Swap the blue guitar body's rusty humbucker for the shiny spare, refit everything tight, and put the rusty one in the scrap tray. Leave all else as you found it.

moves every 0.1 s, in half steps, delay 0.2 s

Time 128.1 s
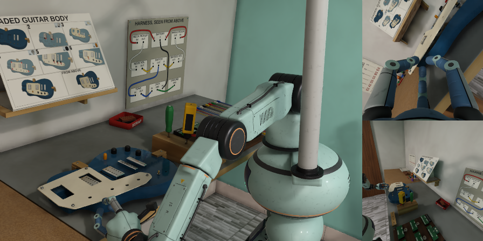C520 R458655488444498583506600506017t500483646i514508646m486508646e530598489

R481500528
R482500524
R490498512
hold
R500500500
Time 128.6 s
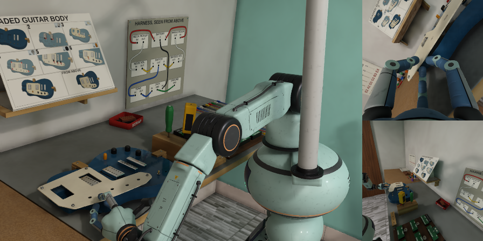C520 R454655494444497583505600507017t500483646i514508646m486508646e527597492

hold
Rt500505500i496498500m504498500
hold
Rt500505500i496498500m504498500
Rt500505500i496497500m504498500
Rt500505500i496497500m504498500
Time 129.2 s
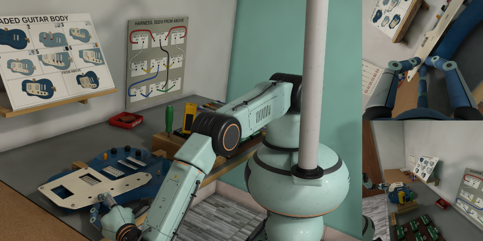C520 R454655494444497583505600507010t500488647i511507647m489507646e527597492

Rt500500499i500499500m504497500
Rt500499499m505497499
Rm505496499
Rt500514493i484491490m514491490
Rt500526484i470483476m526484477
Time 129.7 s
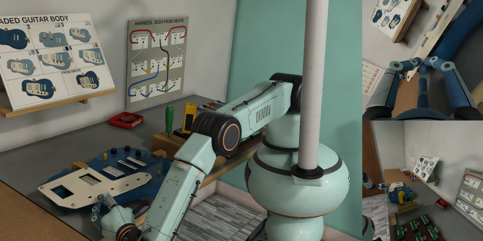C520 R454655494444497583505600507005t500488647i510506647m493505647e527597492

Rt500533476i464479464m533480464
R500492500t500531477
R502484502502498502500t500530478m533479464
R512482510499494504500t500529478
R525484524497490505500
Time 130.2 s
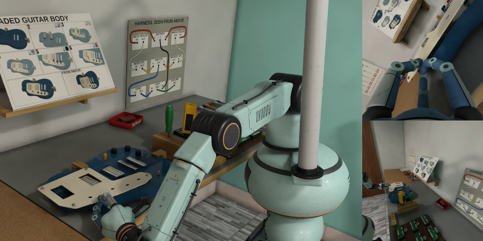C520 R454654494444497583505600507000t500492645i506504645m496504645e527596492

R543486544495490505500
R557490560495490505500
R557492562494494503500
R547496554
R534504540498504502500
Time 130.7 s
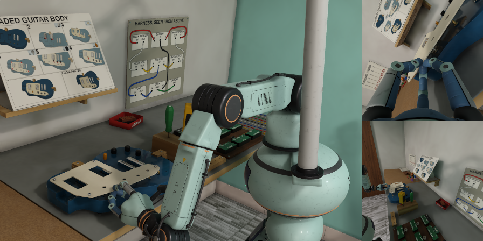C520 R464651505436497577500600504000t500492645i506504645m496504645e526578492

R523508526496504503500
R513506514
hold
hold
hold
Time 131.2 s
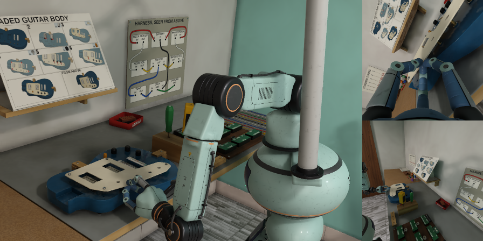C520 R471651513437499578499600501000t500492645i506504645m496504645e526572493

hold
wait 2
R498504500502502502500
R496508503504502501500
R496510503
R498510500
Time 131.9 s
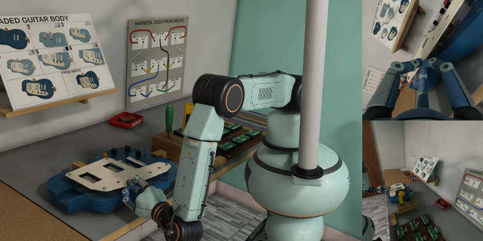C520 R471652513438497578499600502000t500492645i506504645m496504645e526573493

R500508500
R500508500
R500508500
R500506500
hold
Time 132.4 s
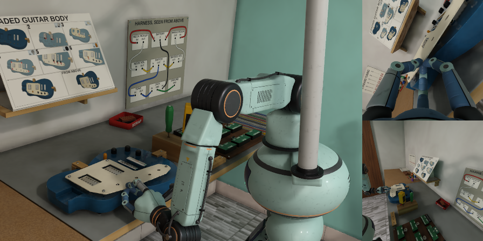C520 R471654513438497579499600503000t500492645i506504645m496504645e525575493

hold
R500500500
hold
hold
R500502500
hold
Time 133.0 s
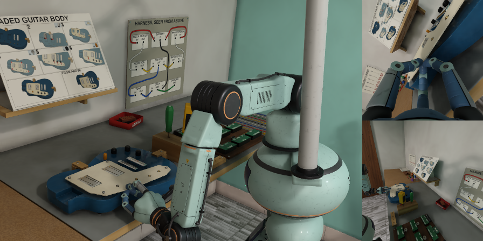C520 R471655513438497578499600503000t500492645i506504645m496504645e525576493

hold
R500500500
R500502500
hold
R500502500
R500502500
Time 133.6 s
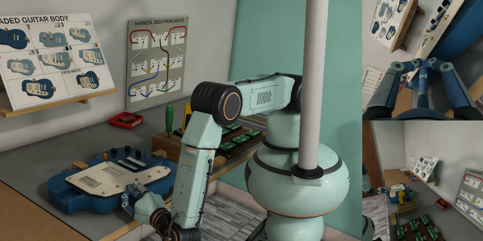C520 R471656513438497578499600503000t500492645i506504645m496504645e525577493

hold
hold
R500498500
R500496500
hold
hold
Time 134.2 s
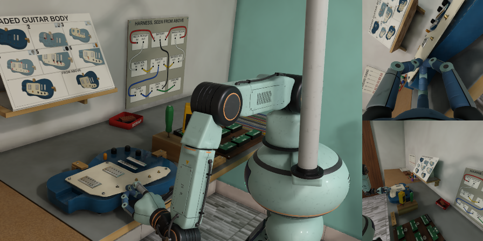C520 R471656513438497578499600503000t500492645i506504645m496504645e525577493

R500502500
R500504500
R500504500
R500504500
hold
R500504500
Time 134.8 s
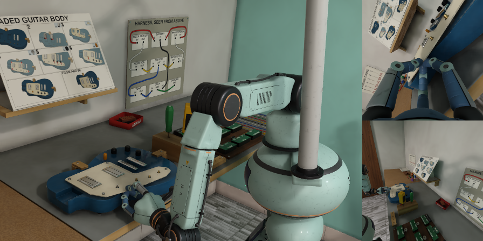C520 R471656513438497579499600503000t500492645i506504645m496504645e525577493

R500504500
R500504500
hold
hold
hold
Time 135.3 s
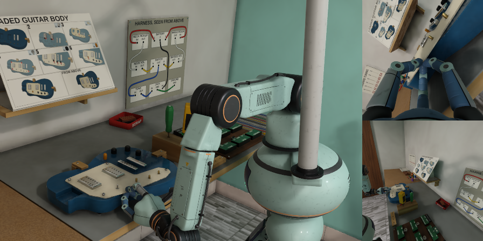C520 R471657513438497578499600503000t500492645i506504645m496504645e525579493

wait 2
Rt500516491i480488486m519488485
Rt500501500i499500500m501500500
Rt500498500i502501500m498501500
Rt500496499i503502499m497502499
Rt500494500i505502500m493503500
